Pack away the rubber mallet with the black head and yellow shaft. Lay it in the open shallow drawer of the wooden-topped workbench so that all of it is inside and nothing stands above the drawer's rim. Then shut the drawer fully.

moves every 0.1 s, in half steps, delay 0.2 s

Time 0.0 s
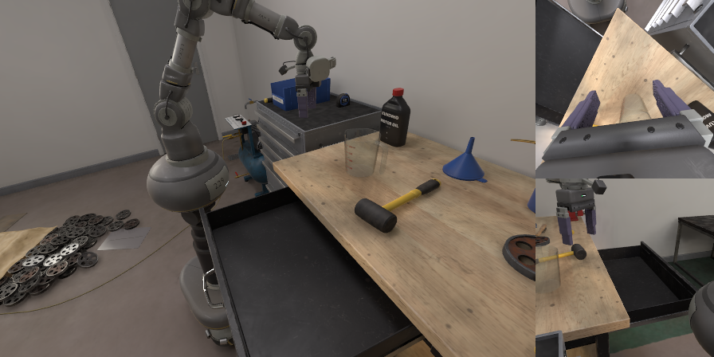C531 R526572478500600500540500592094e449479484

hold
R503504483498494499500
R509510455497486498500
R514518421496476495500
R521524393494468494500
R525528377493462492500
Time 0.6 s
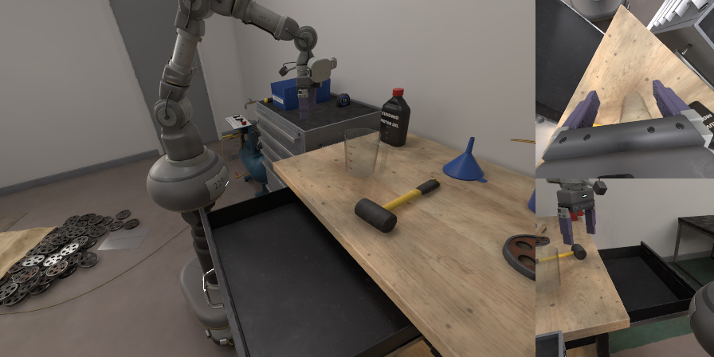C531 R527573475501600499537501593094e450479483

R531530366491460491500
R535532364490458490500
R540534362490458490500
R544536364490456490500
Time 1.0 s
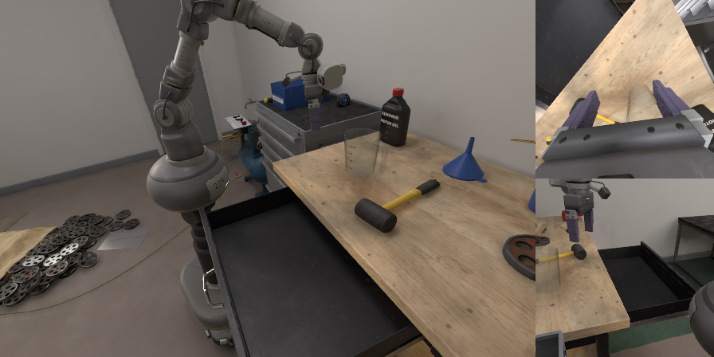C531 R531577456505600496518503598094e453482476

R550538365490456490500
R555540368490456490500
R561540371490456490500
R569542376490456490500
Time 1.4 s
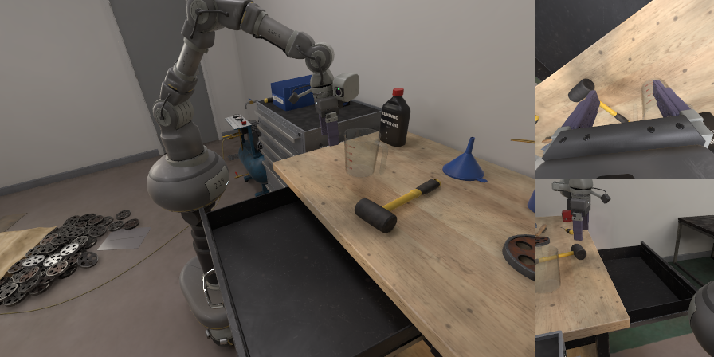C531 R538583435511599493494507600094e459488466

R577546383490456490500
R581550387490458490500
R584556396490458490500
R579558409490462490500
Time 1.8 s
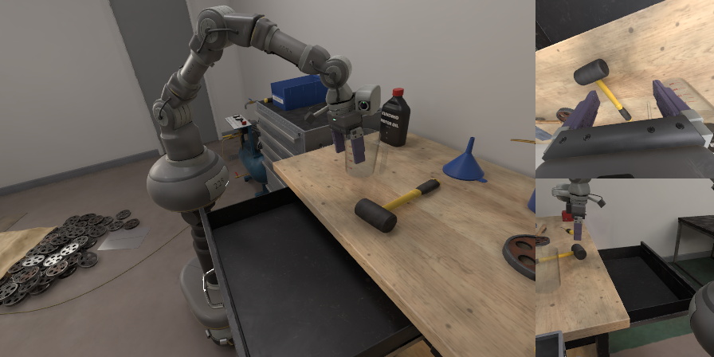C531 R549589416517598492471513595094e466499454

R568562423491466491500
R555560443493474492500
R540556461
R526542478
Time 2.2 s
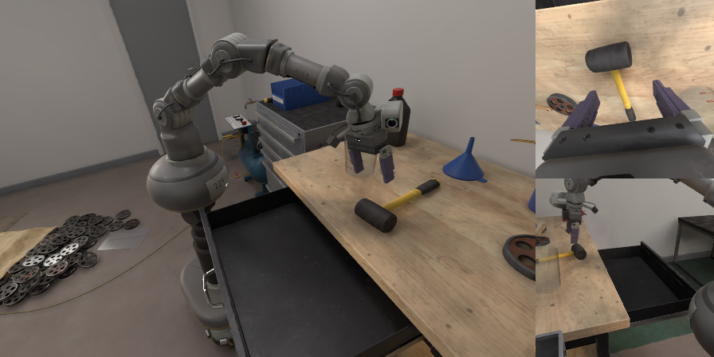C531 R561599402523597491453519587094e474516444

hold
hold
hold
hold
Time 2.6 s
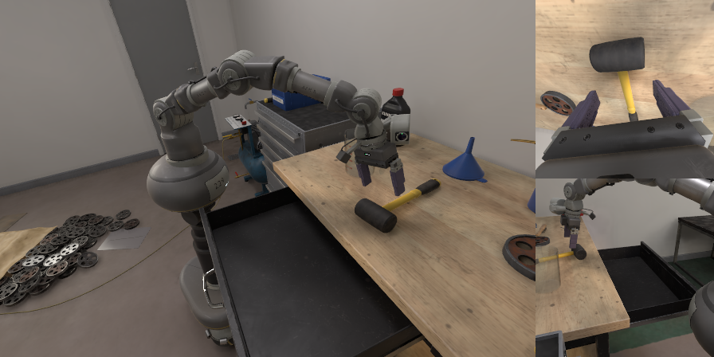C531 R565605398525596491450520584094e477526440

R508524498500500500460
R515548494500500500460
R521574491500500500460
R524584490
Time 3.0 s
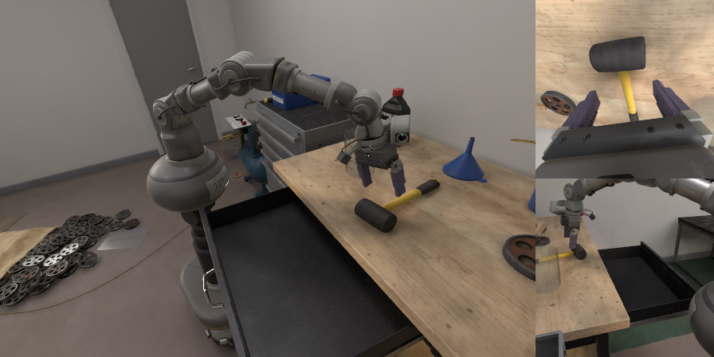C531 R566606398525596491450521584094e477527440

R523580492
R520572493498500499460
R515556494498500499476
R509540496
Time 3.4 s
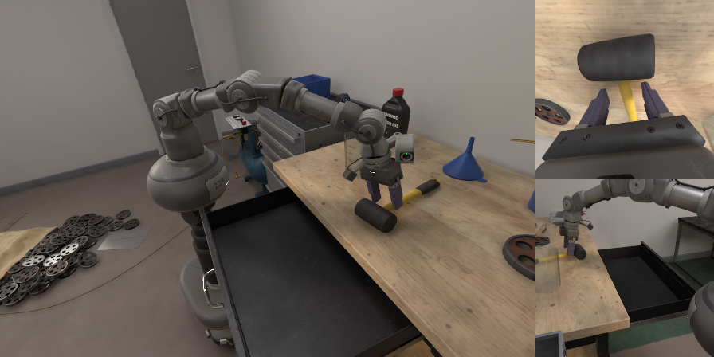C531 R569619397525596492450520584047e481540439

R506522497
hold
hold
hold
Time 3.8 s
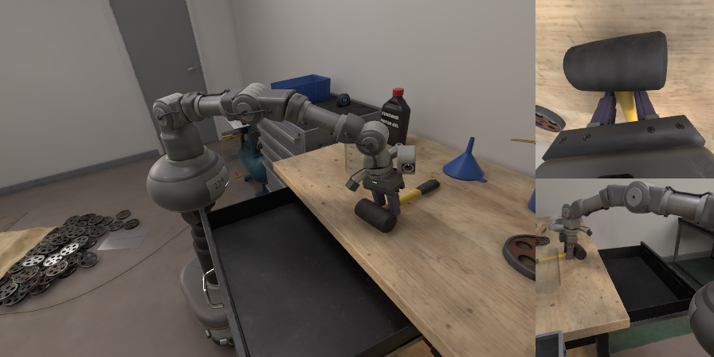C531 R571625396525596491450521584034e483548440

hold
R499500502500500500466
hold
hold
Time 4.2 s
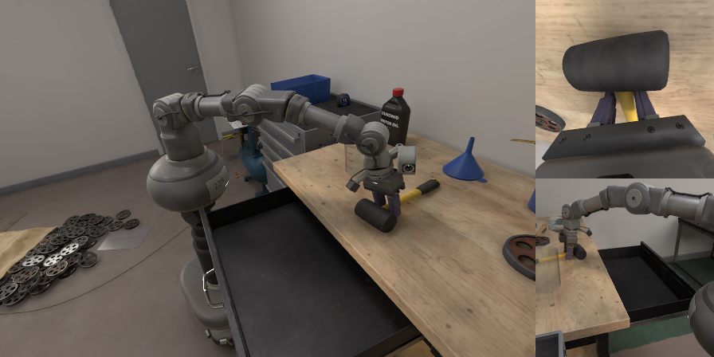C531 R571625396525596491450521584034e483549440

hold
hold
hold
R500496500
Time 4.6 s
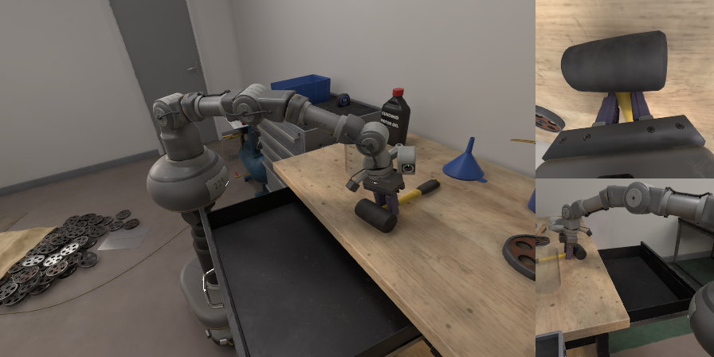C531 R571626396525596491450521584024e483549440

R500478500
R498456499
R482430499
R458418502500504500500
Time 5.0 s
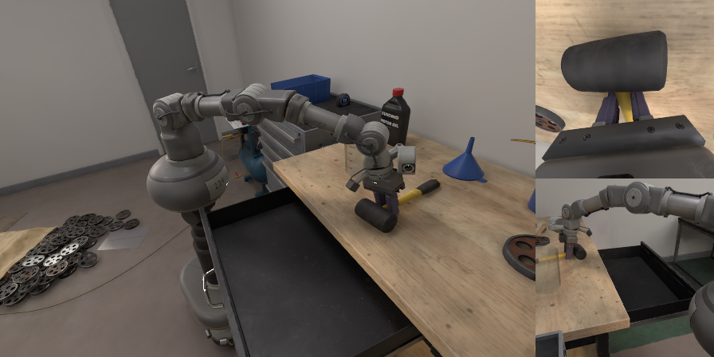C531 R571625396525596491450521584024e483549440

R422426504500518500500
R390446505500532500500
R368468506502544501500
R355484506502548501500
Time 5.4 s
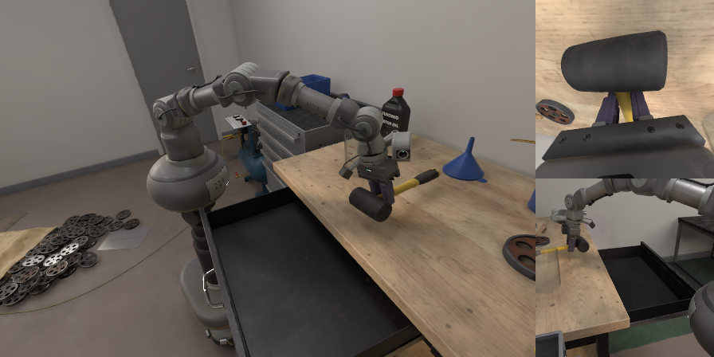C531 R565614396525596490454521586024e479534439

R352492507501550503500
R352496507501552503500
R352496507501552503500
R352498507501552503500
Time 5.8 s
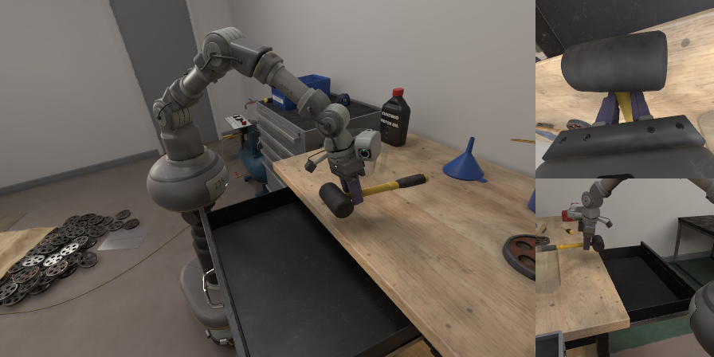C531 R543612397523596484477521595024e470512442

R352496507501552503500
R352498507501552503500
R352498507501552503500
R354498508501552503500
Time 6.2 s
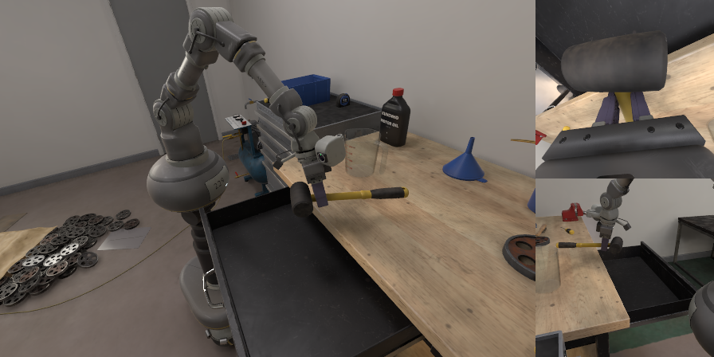C531 R521612397518596479505521598024e462499448

R354502508501552503500
R358510508501552503500
R373538507501552503500
R391568506501550503500
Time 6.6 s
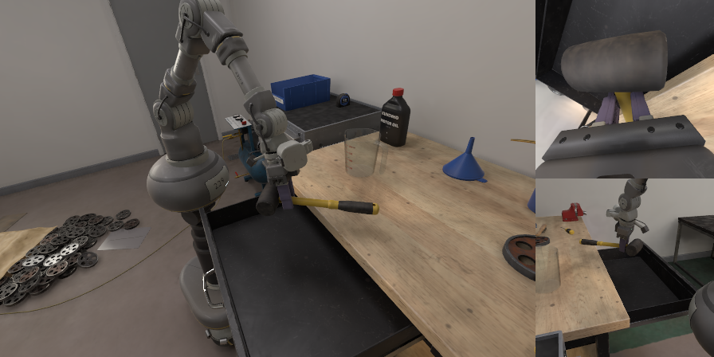C531 R498612398511596475532521593024e456491453

R418600503501550503500
R442620502501550503500
R462630502501550503500
R477632503501544503500
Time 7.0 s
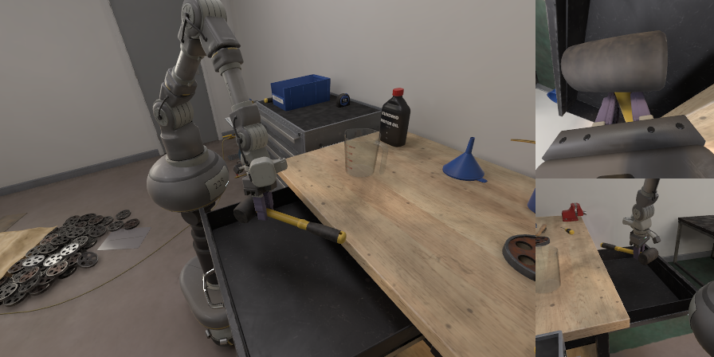C531 R482623399504596473556520581024e458492453

R487624502499532502500
R492612502
R496590503
R499570502
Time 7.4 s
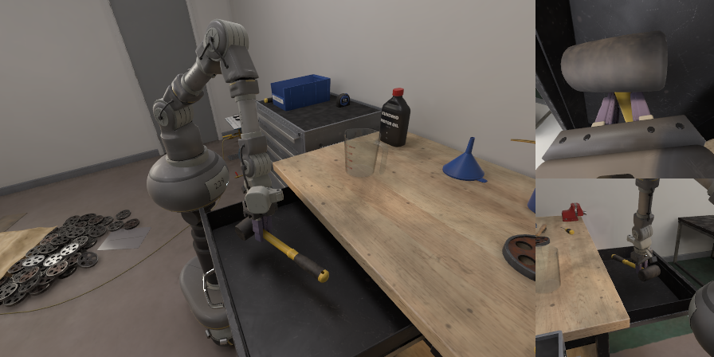C531 R479643399497596473572521566024e470507448

R499542502
hold
hold
hold
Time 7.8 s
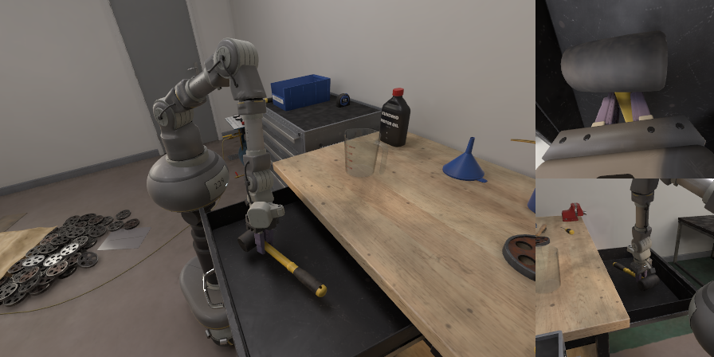C531 R478655399496596473573521565024e475518444

R499498502
R499498502502500501500
hold
hold
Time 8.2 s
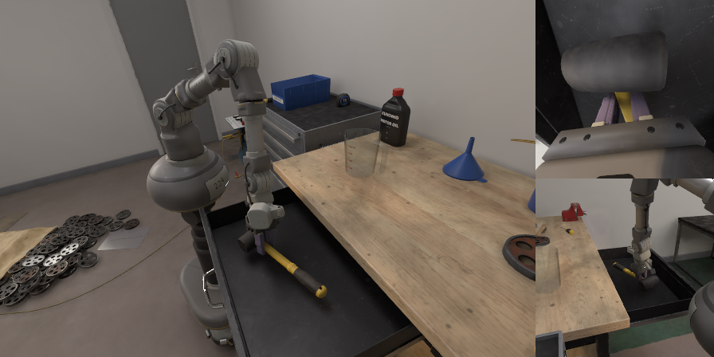C531 R478655399496596473573521565024e475519443

hold
R500512500
R500528500
R500540500
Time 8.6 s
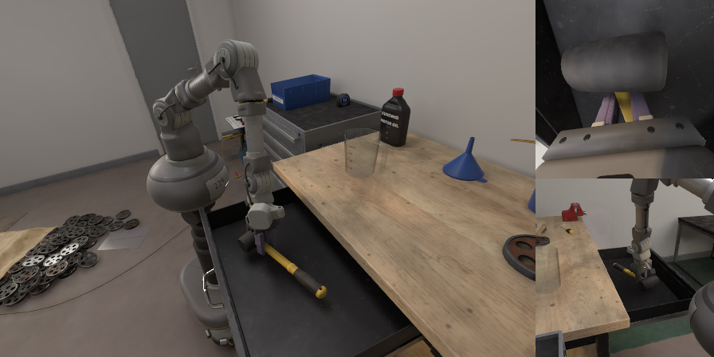C531 R478655399496596474573521565024e475519443

R500540500
R499532502
R499524502
hold
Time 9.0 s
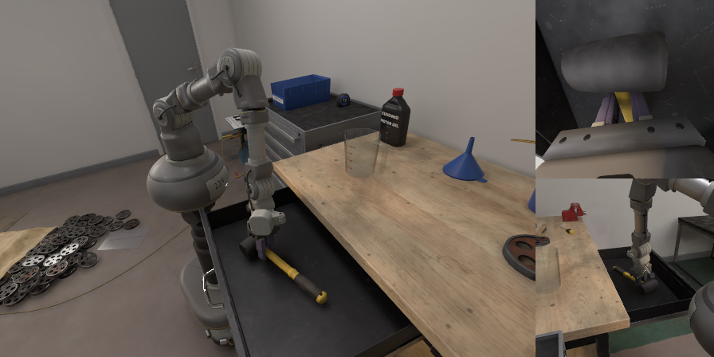C531 R478661399496596474573521565024e477524441

hold
hold
hold
R499502502500500500512
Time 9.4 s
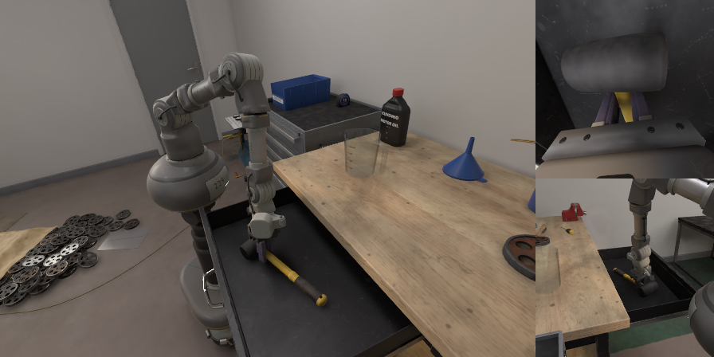C531 R478664399496596474573521565024e478527441

hold
hold
hold
hold
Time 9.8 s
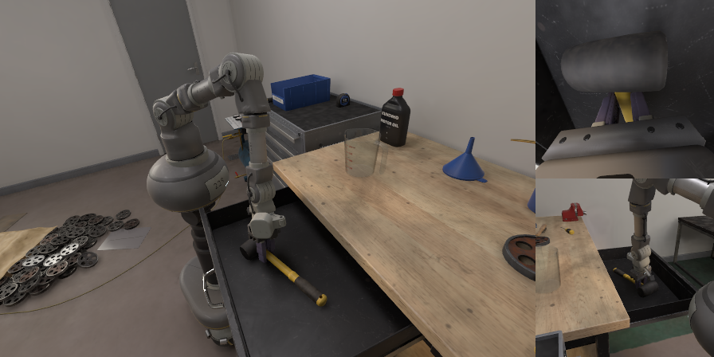C531 R478664399496596474573521565024e478527441

hold
R502488505
R502464513
R504430518
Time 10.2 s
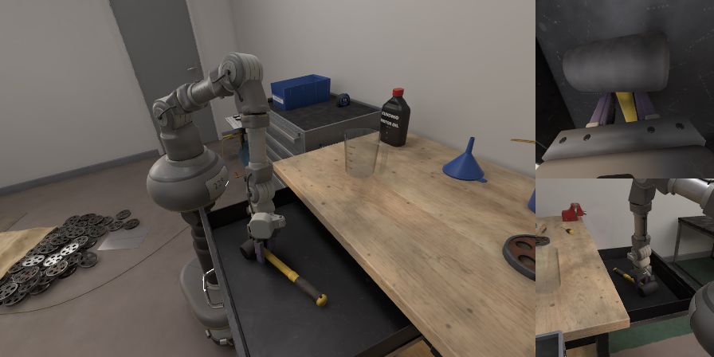C531 R478664399496596474573521565035e478527441

R503400520
R496384519503502495500
R483374514509508491500
R458382502517512486500
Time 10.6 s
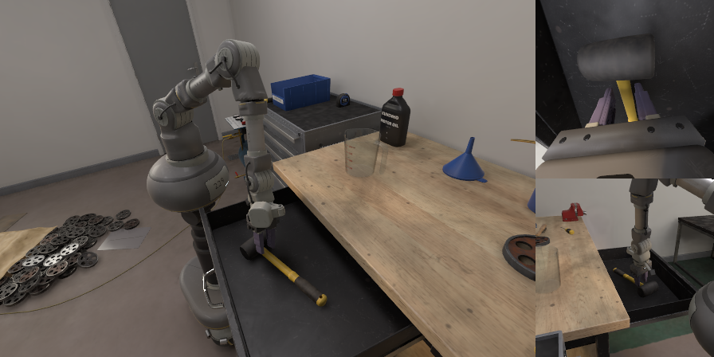C531 R479653401496596474573521565036e476519444

R428400490521516482500
R401428477525518480500
R381456468525518480500
R372478463523518479500
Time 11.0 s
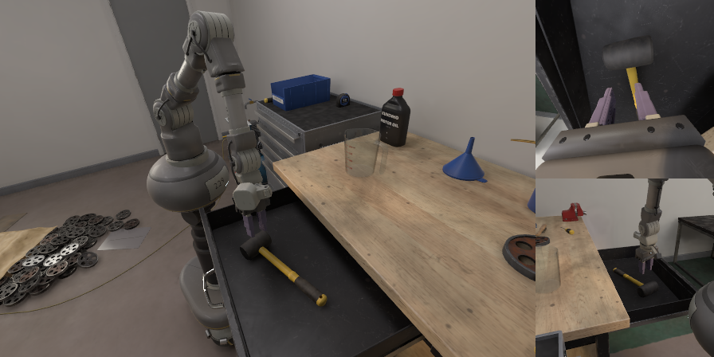C531 R472636402502598481578510561036e462501443

R367490463523516479500
R367496463523518479500
R367496460523518479500
R368502461523518479500
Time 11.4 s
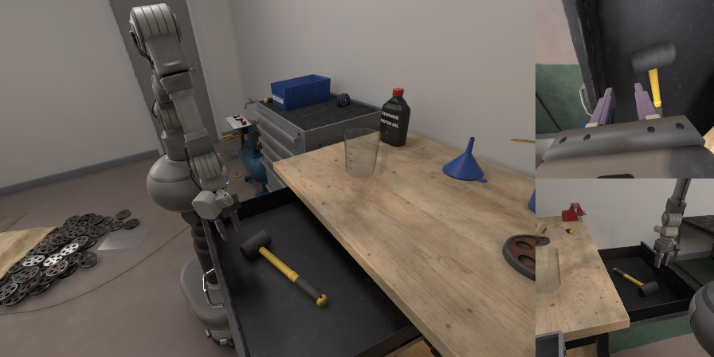C531 R453632396511599493584494554036e433495427

R370512462523518479500e329536462
R387536469524518477500e349558459
R417570476523518479500e376588447
R450598486520514481500e408606439
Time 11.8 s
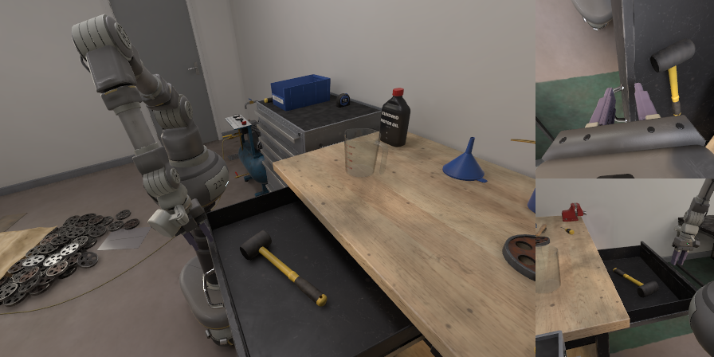C531 R433633390522598504587479544036e405498418

R480610495
R496604503506506494500
R506590506
R507566504
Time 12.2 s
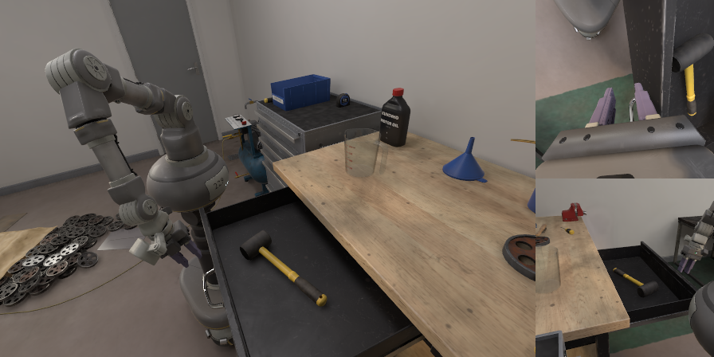C531 R425647387531594513587466535036e388512409

hold
hold
R500504500
hold
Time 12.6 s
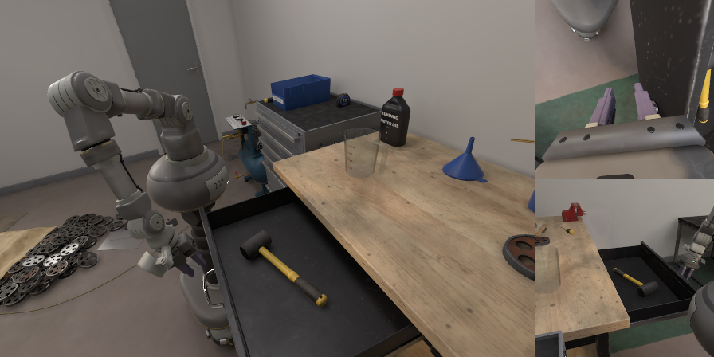C531 R426657388532594513588466534036e387523404

hold
hold
R518500508500500500464
R535500515
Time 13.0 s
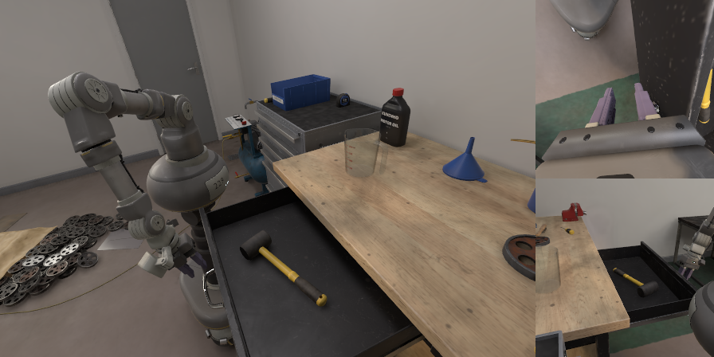C531 R426658388532594512588466534036e387523404

R547500519
R548498520
R548500517502500497500
R549500518503500490500
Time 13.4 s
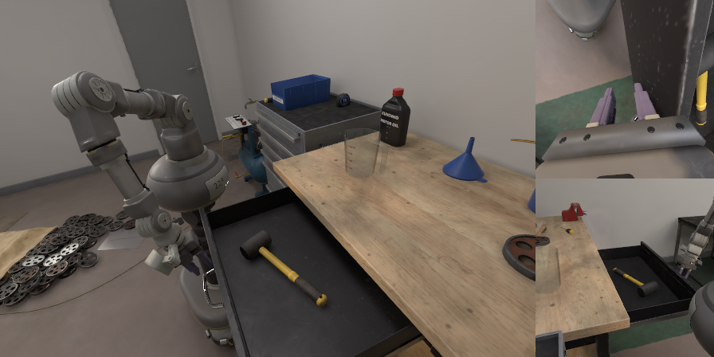C531 R430658390532594512588466534024e390523403

R561502522506500485500
R575504530506500481500
R607506542510498474500
R632508551513498468500
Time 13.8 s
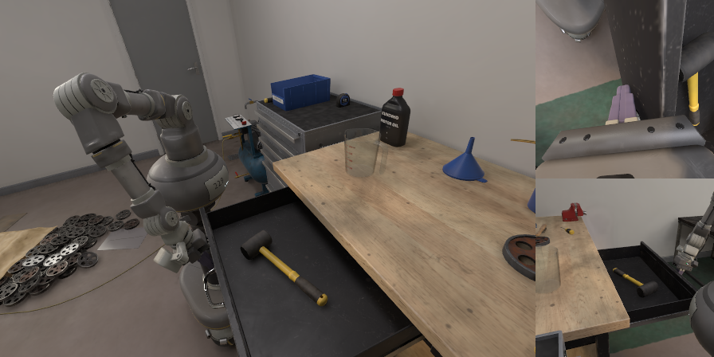C531 R436658392535593514586462533000e391524402

R645510556513500464500
R652512560514500462500
R658512561515500460500
R658514561517500461500
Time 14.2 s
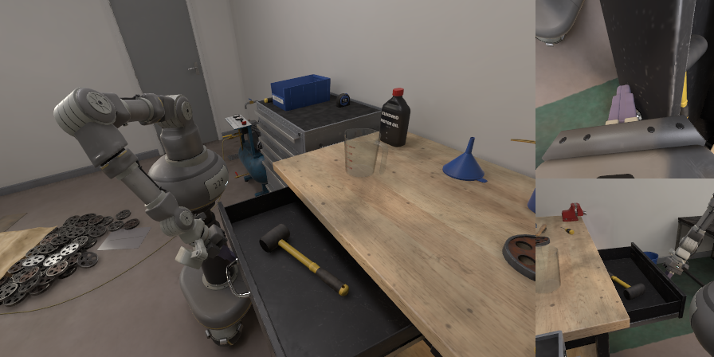C531 R454658399549585519579447531000e389532400

R658512561515500460500
R657512560515500460500
R658512561515500460500
R658514561514500462500
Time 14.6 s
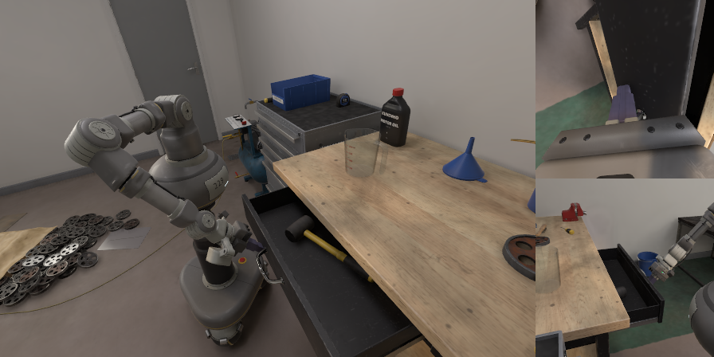C531 R477659408565571525566430526000e387548397

R656514562514500462500
R652514560515500465500
R644514558511500472500
R633512554508500482500
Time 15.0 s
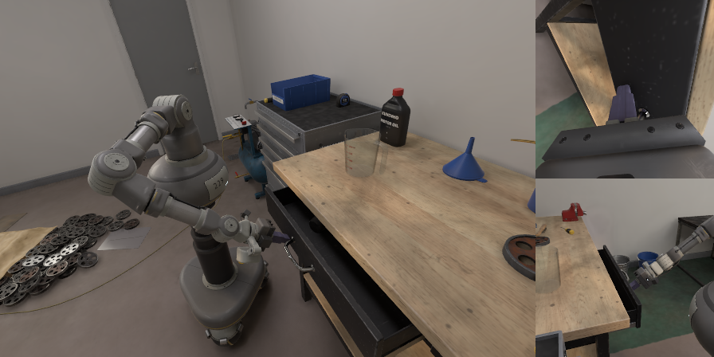C531 R499660416578554530550416520000e390570397

R616510547
R598510541
R578508532
R561508527
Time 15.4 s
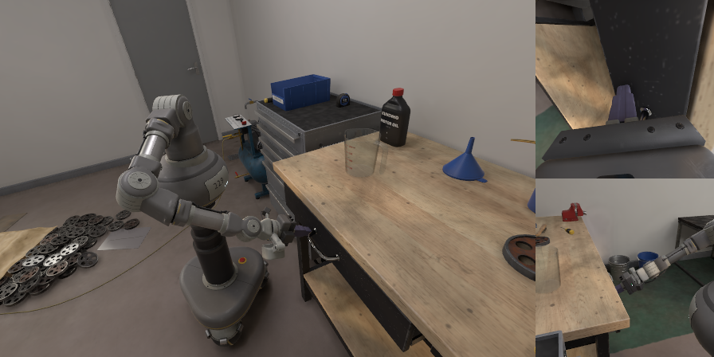C531 R518661424584544532541410516000e399586399

R546508521
R534508517
R527508513
R519508511
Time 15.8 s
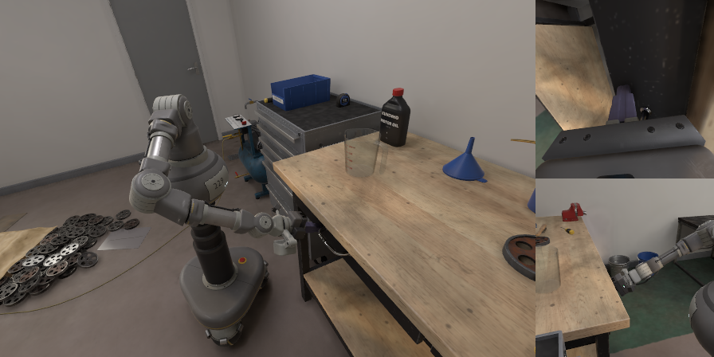C531 R526661427584543533540410516000e406589400

hold
hold
R506506506
hold
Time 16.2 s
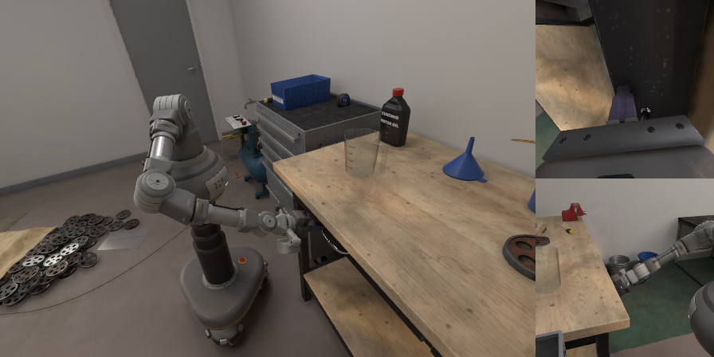C531 R529661428584544533541410516000e409590400

hold
R509506505
R510506506
R512506507
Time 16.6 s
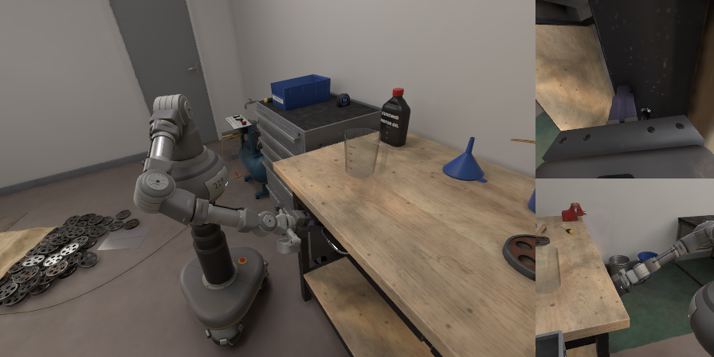C531 R529661428584544533541410516000e409590400

hold
hold
hold
R474506493500500500540
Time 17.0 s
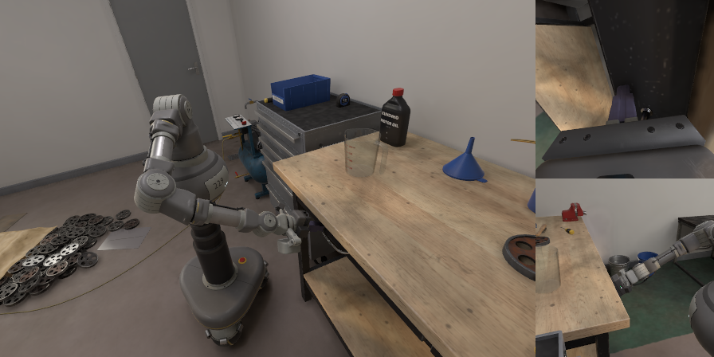C531 R529661428584544533541410516000e410590400

R440504480500500500540
R403494464500500500540
R385480456500500500540
R391472457500500500540
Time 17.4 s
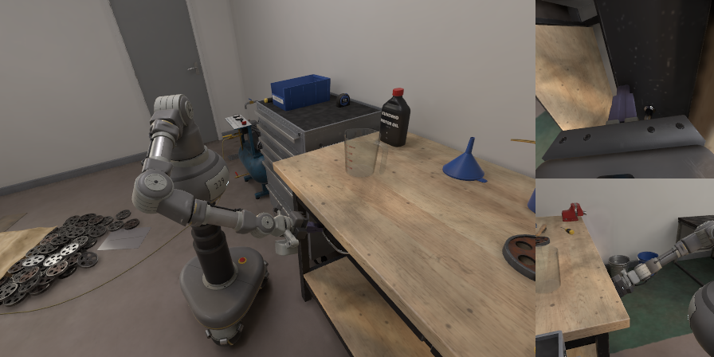C531 R525662427584544533541410516000e407590400

R407472466500498500540
R436478476500498500540
R464486487500498500540
R485494494500500500521
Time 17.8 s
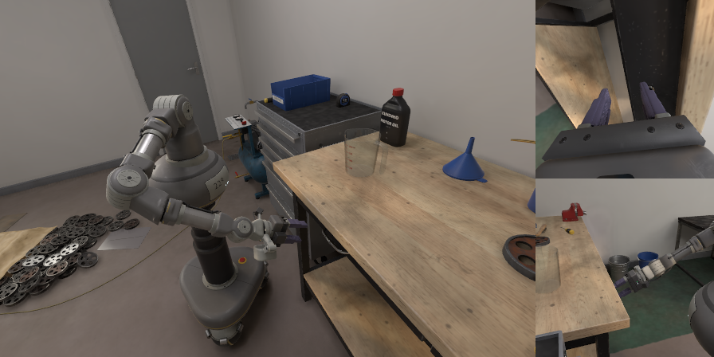C531 R509658420584544532541410516063e392584399

hold
hold
hold
hold
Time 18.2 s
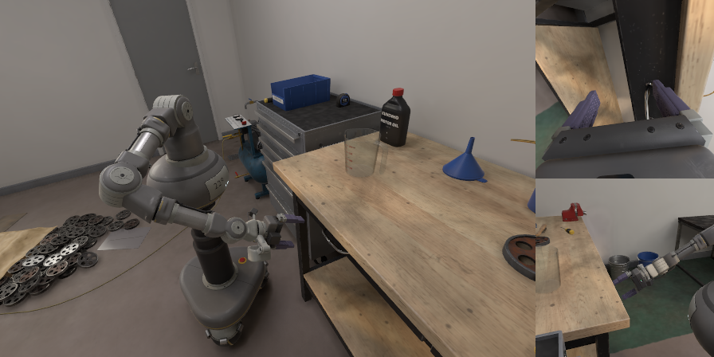C531 R506657419584544533541410516094e388581399

hold
hold
hold
hold
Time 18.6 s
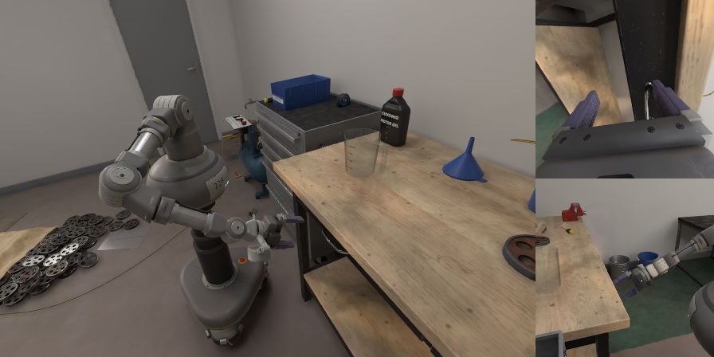C531 R506657419584544533541410516094e388581399

hold
hold
hold
hold
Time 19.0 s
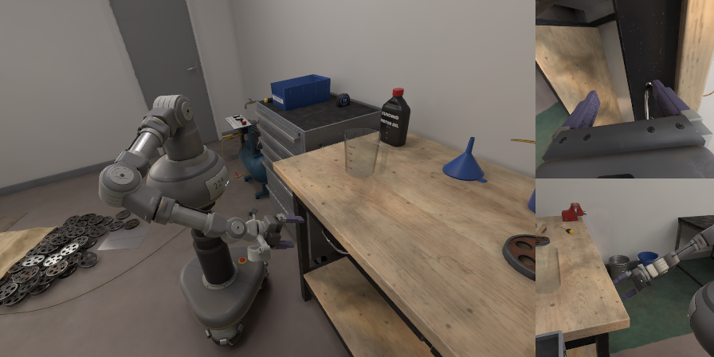C531 R506657419584544533541410516094e388581399

hold
hold
hold
hold
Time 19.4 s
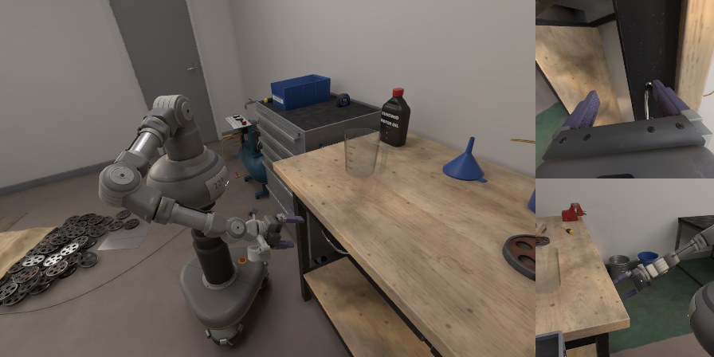C531 R506657419584544533541410516094e388581399

done
